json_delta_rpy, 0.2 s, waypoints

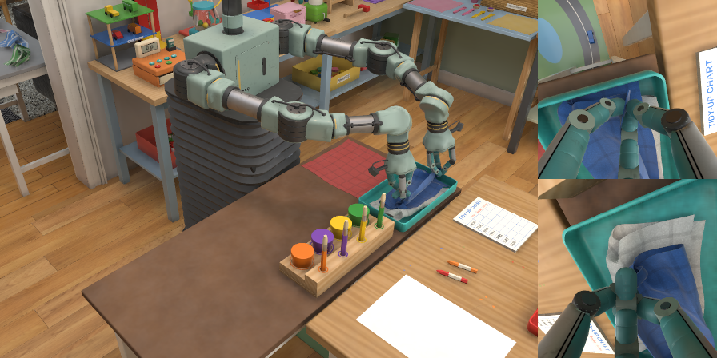R 662 0 60, 25 -3 -97, -53 83 -16, 16, tips 0 5 139, -15 0 132, 24 -15 127. L 691 192 64, 19 10 -98, 96 16 21, 0, tips 0 7 147, 7 -5 149, -7 -1 148. Base. Camera 1139 -1188 1009, -52 62 -59, 77 63 -1

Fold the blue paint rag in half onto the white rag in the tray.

{"right": {"position": {"x": 4.1, "y": -8.2, "z": -10.3}, "rotation": {"roll": -0.4, "pitch": -0.6, "yaw": 0.3}, "thumb": {"thumb_x": 0.0, "thumb_y": 5.0, "thumb_z": -3.7}, "index": {"index_x": 2.9, "index_y": -7.7, "index_z": 0.0}, "middle": {"middle_x": -2.8, "middle_y": 2.7, "middle_z": 3.7}}, "left": {"position": {"x": 7.5, "y": -8.6, "z": -14.2}, "rotation": {"roll": 0.0, "pitch": -0.5, "yaw": -1.2}, "grip": 0.09, "thumb": {"thumb_x": 0.0, "thumb_y": -16.1, "thumb_z": -8.7}, "index": {"index_x": -22.9, "index_y": 13.8, "index_z": -15.1}, "middle": {"middle_x": 22.1, "middle_y": 9.8, "middle_z": -14.8}}}
